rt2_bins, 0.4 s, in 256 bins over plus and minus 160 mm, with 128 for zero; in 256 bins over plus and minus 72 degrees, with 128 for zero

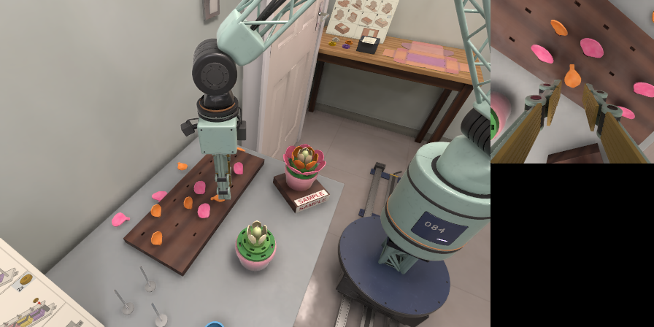R 481 -623 74, -1 3 -100, -88 -47 -1, 40. Camera 907 -343 636, -65 -33 -68, -48 88 3

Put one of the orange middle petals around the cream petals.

0 127 128 122 125 127 142 198
